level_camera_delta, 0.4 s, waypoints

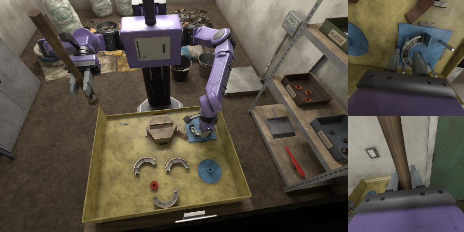R -283 377 348, 13 14 -98, -99 0 -14, 26. L 141 698 384, 0 100 -2, -8 2 100, 35. Base. Camera 756, 0 83 56, 100 0 0

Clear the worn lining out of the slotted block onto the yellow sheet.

R500498501500500500490 L486418502500500503500 B500500500
